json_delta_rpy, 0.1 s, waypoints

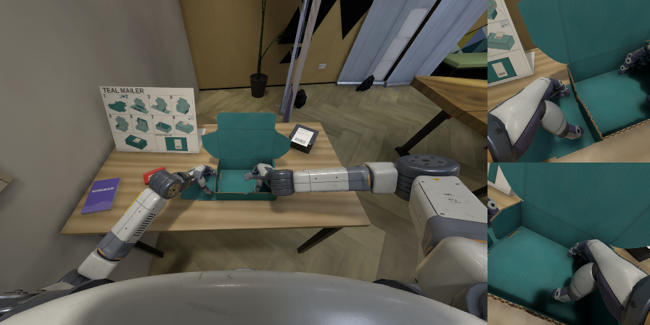R 493 -51 798, 5 26 -97, 100 -1 5, 80, tips 20 -1 124, 21 93 126, 5 94 125, -11 93 121, -27 96 107. L 481 136 806, 1 -47 -88, -100 -1 -1, 77, tips 16 -1 124, 21 -92 125, 4 -93 125, -12 -93 121, -27 -91 108. Base. Head 0 52. Camera 120 2 1402, 62 0 -79, 0 -100 0

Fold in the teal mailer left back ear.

{"right": {"position": {"x": -0.2, "y": -7.2, "z": -17.8}, "rotation": {"roll": 0.9, "pitch": 1.5, "yaw": -0.2}, "grip": 0.82, "thumb": {"thumb_x": -5.2, "thumb_y": 0.9, "thumb_z": 0.1}, "index": {"index_x": 0.0, "index_y": 0.2, "index_z": 0.0}, "middle": {"middle_x": -0.7, "middle_y": -1.2, "middle_z": 0.8}, "ring": {"ring_x": -1.3, "ring_y": 2.3, "ring_z": 0.9}, "little": {"little_x": -1.1, "little_y": 0.7, "little_z": -0.5}}, "left": {"position": {"x": 4.6, "y": 3.9, "z": -1.4}, "rotation": {"roll": 0.1, "pitch": 0.3, "yaw": 0.0}, "thumb": {"thumb_x": -0.4, "thumb_y": -0.2, "thumb_z": -0.1}, "index": {"index_x": 0.1, "index_y": -0.2, "index_z": 0.0}, "middle": {"middle_x": 0.1, "middle_y": 0.7, "middle_z": 0.6}, "ring": {"ring_x": -0.2, "ring_y": 0.8, "ring_z": 0.1}, "little": {"little_x": -0.9, "little_y": -3.1, "little_z": -1.4}}, "base": {"forward": 0.0, "left": 0.3, "turn_left": 0.1}}
